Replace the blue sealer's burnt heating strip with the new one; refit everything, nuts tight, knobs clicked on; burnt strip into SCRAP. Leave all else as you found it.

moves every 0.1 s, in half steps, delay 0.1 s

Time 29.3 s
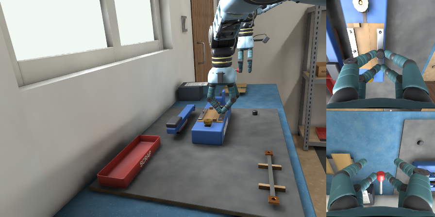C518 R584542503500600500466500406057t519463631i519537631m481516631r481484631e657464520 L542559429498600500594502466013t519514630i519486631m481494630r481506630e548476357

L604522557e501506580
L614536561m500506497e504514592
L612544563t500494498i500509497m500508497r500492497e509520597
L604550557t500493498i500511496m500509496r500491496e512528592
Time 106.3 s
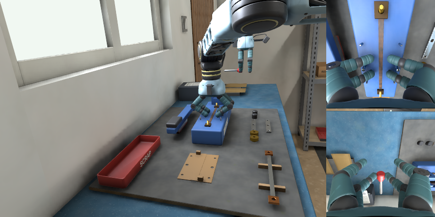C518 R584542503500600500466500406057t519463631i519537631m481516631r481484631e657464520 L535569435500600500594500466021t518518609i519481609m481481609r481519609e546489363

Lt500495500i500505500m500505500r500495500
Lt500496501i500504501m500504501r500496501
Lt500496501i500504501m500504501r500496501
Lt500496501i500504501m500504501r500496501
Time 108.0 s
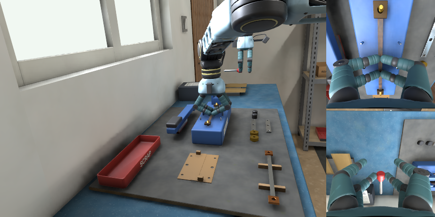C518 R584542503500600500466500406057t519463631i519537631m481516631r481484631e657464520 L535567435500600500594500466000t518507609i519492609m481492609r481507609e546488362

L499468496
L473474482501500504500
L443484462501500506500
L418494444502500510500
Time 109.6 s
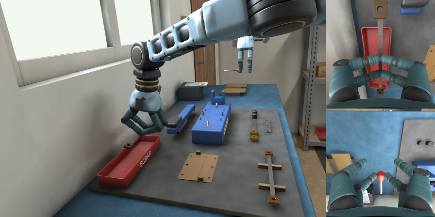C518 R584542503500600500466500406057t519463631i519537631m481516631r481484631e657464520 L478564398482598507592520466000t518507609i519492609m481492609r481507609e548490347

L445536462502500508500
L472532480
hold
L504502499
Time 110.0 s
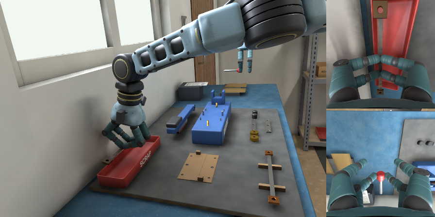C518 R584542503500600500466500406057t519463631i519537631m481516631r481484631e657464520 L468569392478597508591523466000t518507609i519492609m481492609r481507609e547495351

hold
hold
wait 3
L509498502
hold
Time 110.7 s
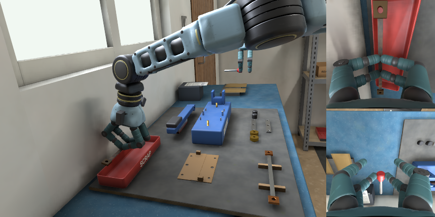C518 R584542503500600500466500406057t519463631i519537631m481516631r481484631e657464520 L468569392478597508591524466000t518507609i519492609m481492609r481507609e547495351

hold
hold
L513510501499498496500
L519522502496498491500
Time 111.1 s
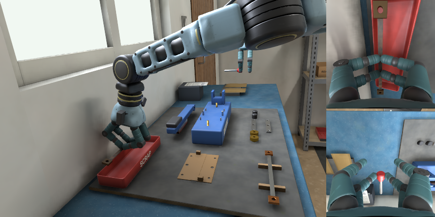C518 R584542503500600500466500406057t519463631i519537631m481516631r481484631e657464520 L468569392478597508591524466000t518507609i519492609m481492609r481507609e547495351

L517532502
L513534501
L510524500
hold
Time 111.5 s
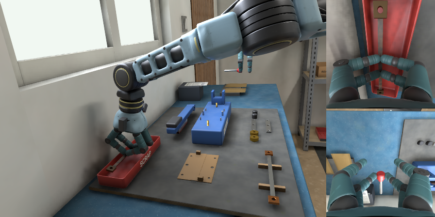C518 R584542503500600500466500406057t519463631i519537631m481516631r481484631e657464520 L469575392482598507592519467000t518507609i519492609m481492609r481507609e547498355

hold
L508498498
hold
Lt500498498i500504497m500504497r500497498
Lt500499499i500501499m500501499r500499499
Lt500501500i500499500m500499500r500501500
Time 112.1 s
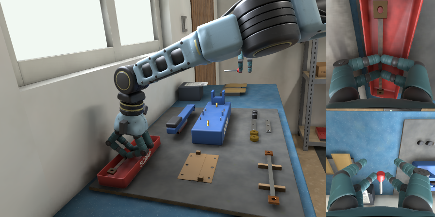C518 R584542503500600500466500406057t519463631i519537631m481516631r481484631e657464520 L469576392482598507592519467000t518507609i519492609m481492609r481507609e547499355

Lt500503500i500496500m500496500r500503500
Lt500506500i500494500m500494500r500506500
Lt500509500i500492500m500492500r500509500
hold
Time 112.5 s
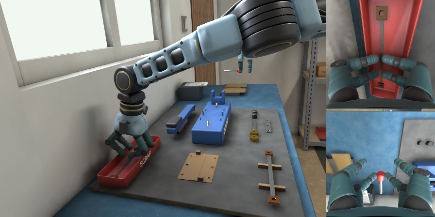C518 R584542503500600500466500406057t519463631i519537631m481516631r481484631e657464520 L469576392482598506592519467007t518511608i519488609m481488609r481511609e547499355

hold
hold
hold
L508496498
L508484498
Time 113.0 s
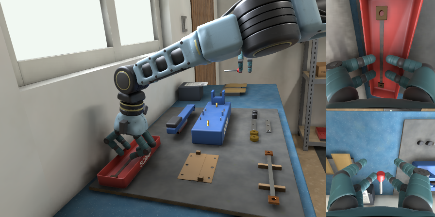C518 R584542503500600500466500406057t519463631i519537631m481516631r481484631e657464520 L469576392482598506592519467018t518517609i519483609m481483609r481517609e547499355

L512470497
L536462489500500498500
L566466476499500496500
L598480464499500494500
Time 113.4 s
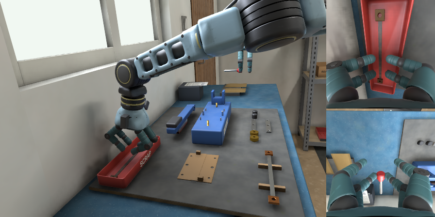C518 R584542504500600500466500406057t519463631i519537631m481516631r481484631e657464520 L472572391482598506592519467018t518517609i519483609m481483609r481517609e547496352

L619494457498500492500
L631504454496500491500
L632506451496500491500
L632508451495500489500
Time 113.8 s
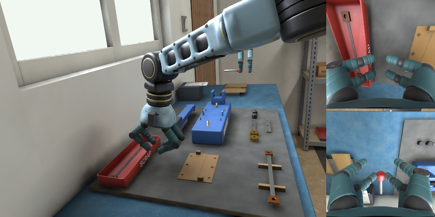C518 R584542503500600500466500406057t519463631i519537631m481516631r481484631e657464520 L492570384485599505593515466018t518517609i519483609m481483609r481517609e553492333

L632508451497500488500
L631508454497500488500
L631508454498500490500
L630508452496500491500
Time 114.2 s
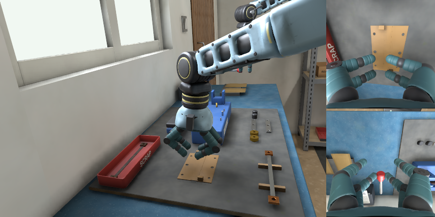C518 R584542503500600500466500406057t519463631i519537631m481516631r481484631e657464520 L514572376490599503594510466018t518517609i519483609m481483609r481517609e564494317

L632508451496500491500
L632508451495500489500
L631508454497502488500e579514452
L619508457497500488500e574514459
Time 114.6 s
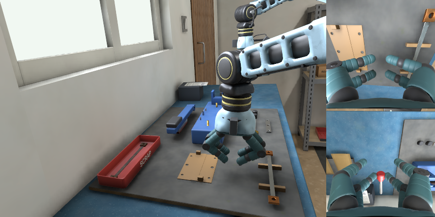C518 R584542503500600500466500406057t519463631i519537631m481516631r481484631e657464520 L536573368495600501594505466018t518517609i519483609m481483609r481517609e577496306

L603506465
L568506475499500494500
L536504487
hold
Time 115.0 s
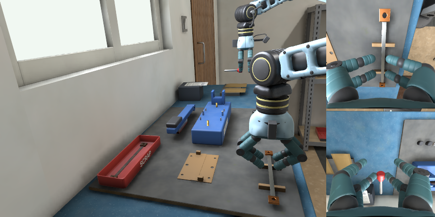C518 R584542503500600500466500406057t519463631i519537631m481516631r481484631e657464520 L552574362499600501594502466018t518517609i519483609m481483609r481517609e591498299

hold
hold
hold
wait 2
L502500500
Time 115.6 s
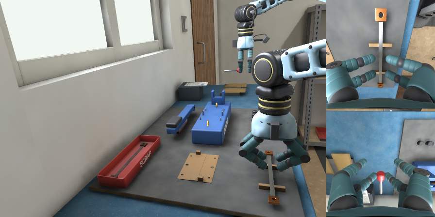C518 R584542503500600500466500406057t519463631i519537631m481516631r481484631e657464520 L552574362500600501594501466018t518517609i519483609m481483609r481517609e592498299

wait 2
L503522497
L504542493498500500500
L502540493
hold
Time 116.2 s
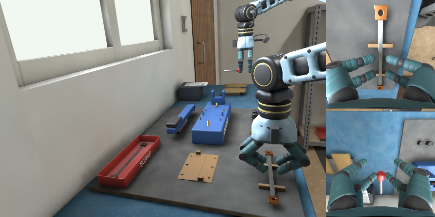C518 R584542503500600500466500406057t519463631i519537631m481516631r481484631e657464520 L552577362500600500594500465018t518517609i519483609m481483609r481517609e591497299

L504504499500500500500
hold
hold
L502500501
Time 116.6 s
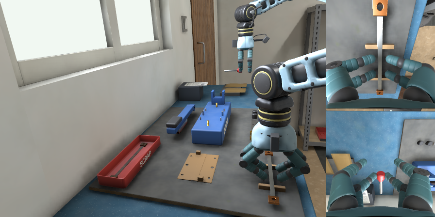C518 R584542503500600500466500406057t519463631i519537631m481516631r481484631e657464520 L552580361500600500594500466018t518517609i519483609m481483609r481517609e590497299

hold
Lt500496500i500505500m500505500r500495500
hold
Lt500496500
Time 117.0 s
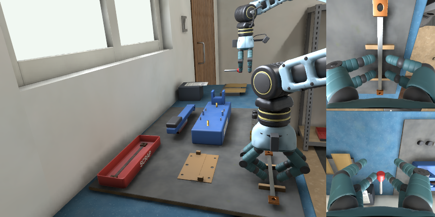C518 R584542503500600500466500406057t519463631i519537631m481516631r481484631e657464520 L552580361500600500594500466016t518516609i519484609m481484609r481516609e590497299

Lt500496500i500505500m500505500r500495500
Lt500496500i500505500m500505500r500495500
Lt500496500i500505500
Lt500496500i500505500m500505500r500495500
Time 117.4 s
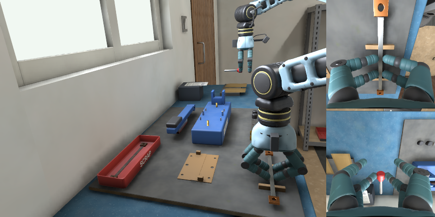C518 R584542503500600500466500406057t519463631i519537631m481516631r481484631e657464520 L552580361500600500594500466005t518511609i519490609m481490609r481510609e590497299

Lt500500499i500501499m500501499r500499499
Lt500499498i500503497m500503497r500497497
hold
L504500499t500498499i500503498m500503498r500497498
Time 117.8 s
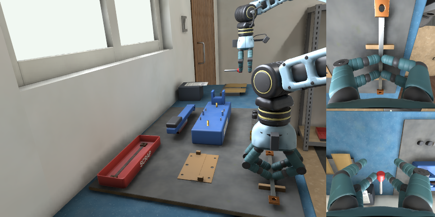C518 R584542503500600500466500406057t519463631i519537631m481516631r481484631e657464520 L552580361500600500594500466000t518509608i519492608m481492608r481508608e590497299

L504494499
L502490500i500503499m500503499r500497499
L502488500
L499478515r500496498
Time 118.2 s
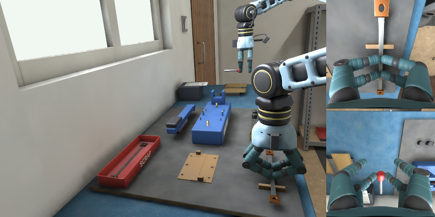C518 R584542503500600500466500406057t519463631i519537631m481516631r481484631e657464520 L552579361500600500594500466000t518508607i519493608m481493608r481507608e590497299

L495462538t500498499m500504498
L488454569
L481460593
L478468610i500504498
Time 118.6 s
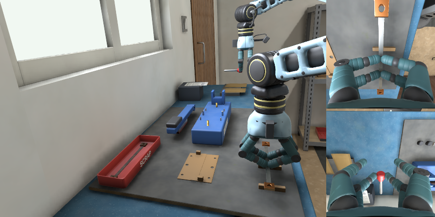C518 R584542503500600500466500406057t519463631i519537631m481516631r481484631e657464520 L551574367500600500594500466000t518508608i519493608m481493608r481507608e586497301

L477474617
L478476621
Re487506497 L478476621e401472609
L476474621e413472616
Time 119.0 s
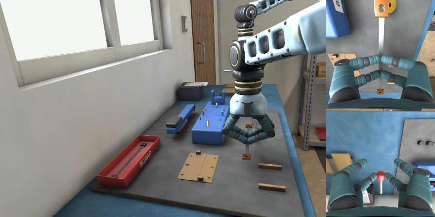C518 R584542503500600500466500406057t519463631i519537631m481516631r481484631e657464520 L546569386500600499594500466000t519508608i519493608m481493608r481507608e566494315

L476474619e428472616
L476474619e440476618
L476474621
L476474621
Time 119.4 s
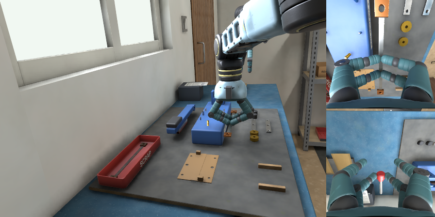C518 R584542503500600500466500406057t519463631i519537631m481516631r481484631e657464520 L541564407500600499594499466000t519508608i519493608m481493608r481507608e553489334

L476476621
L479488606
L483512584
L490524554
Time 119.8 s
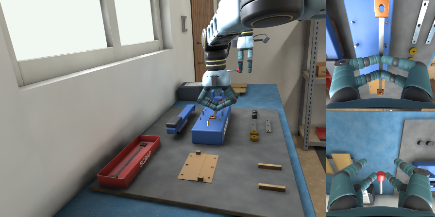C518 R584542503500600500466500406057t519463631i519537631m481516631r481484631e657464520 L537560428501600499594499466000t519508608i519493608m481493608r481507608e547487354

L496520528
hold
hold
hold
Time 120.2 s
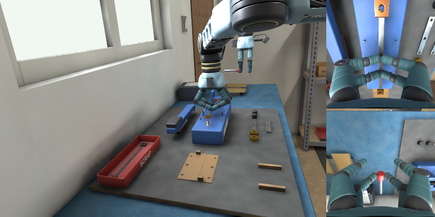C518 R584542503500600500466500406057t519463631i519537631m481516631r481484631e657464520 L535563435500600499594499466000t519508608i519493608m481493608r481507608e546488362

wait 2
L502500500
L501500498
hold
L502500500
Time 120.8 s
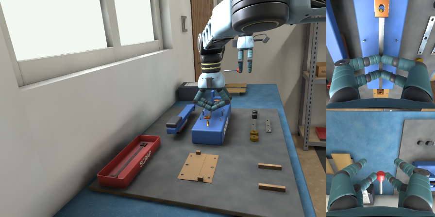C518 R584542503500600500466500406057t519463631i519537631m481516631r481484631e657464520 L535564435500600500594500466000t519508608i519493608m481493608r481507608e546488361

hold
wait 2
L502504500499498502500
L502506500
L502506501
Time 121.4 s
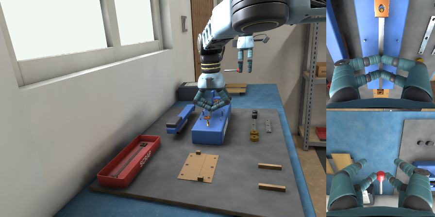C518 R584542503500600500466500406057t519463631i519537631m481516631r481484631e657464520 L534564435499600499594500466000t519508608i519493608m481493608r481507608e546489361

hold
hold
L504500499
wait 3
L504502501498500500500
L506504501
